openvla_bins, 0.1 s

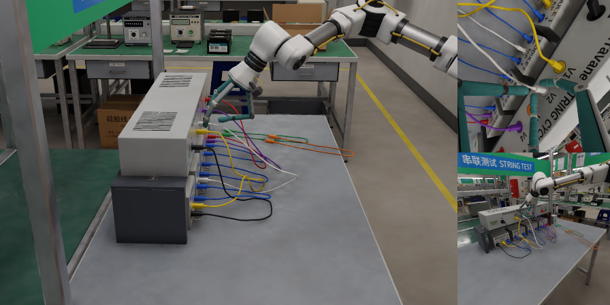R -53 -81 1417, -57 74 35, -82 -54 -20, 25, tips 0 -16 168, 17 10 199, -17 10 200. Base. Camera 1460, 0 -92 -40

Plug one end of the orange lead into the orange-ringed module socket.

134 121 126 128 128 128 35 128 128 128 128 128 128 128 128 128 128 128 128
